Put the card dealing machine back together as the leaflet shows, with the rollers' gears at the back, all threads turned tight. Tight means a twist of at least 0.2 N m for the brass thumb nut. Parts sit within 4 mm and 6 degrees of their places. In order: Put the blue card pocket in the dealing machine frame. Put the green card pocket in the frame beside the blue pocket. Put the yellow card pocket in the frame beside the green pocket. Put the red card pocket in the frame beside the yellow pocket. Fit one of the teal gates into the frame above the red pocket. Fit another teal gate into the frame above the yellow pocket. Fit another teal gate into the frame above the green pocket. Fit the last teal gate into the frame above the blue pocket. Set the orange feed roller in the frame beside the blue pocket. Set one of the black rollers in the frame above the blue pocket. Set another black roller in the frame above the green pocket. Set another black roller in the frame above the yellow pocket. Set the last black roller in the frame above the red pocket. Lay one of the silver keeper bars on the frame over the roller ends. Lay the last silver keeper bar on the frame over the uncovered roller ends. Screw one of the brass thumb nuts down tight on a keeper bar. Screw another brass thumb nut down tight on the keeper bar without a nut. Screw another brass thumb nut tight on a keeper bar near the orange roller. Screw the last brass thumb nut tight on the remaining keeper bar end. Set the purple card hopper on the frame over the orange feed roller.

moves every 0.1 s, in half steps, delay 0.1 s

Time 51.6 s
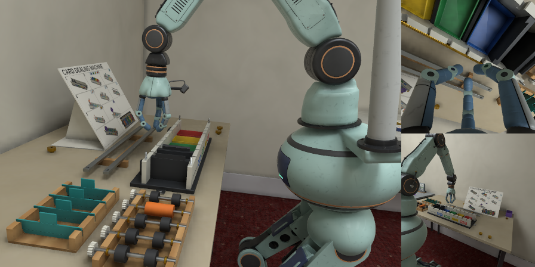C516 R470559471499600500486500401022t500481646i517510646m484509646e527430465

hold
hold
hold
hold
hold
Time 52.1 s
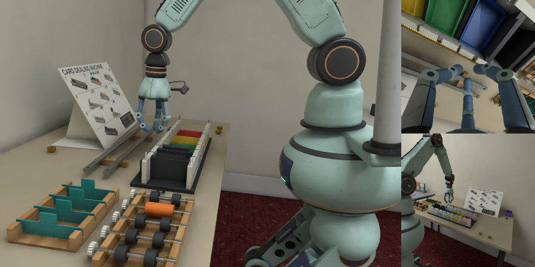C516 R470559467499600500486500401022t500481646i517510646m484509646e528430461

hold
hold
R492504484
R482506462
R468510437
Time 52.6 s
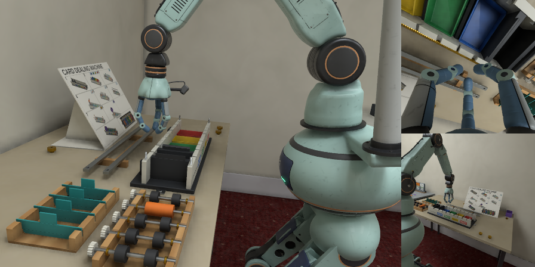C516 R470559466499600500486500401022t500481646i517510646m484509646e527430461

R458514418
R454518405
R451518400500498500500
R452518405
R453518404
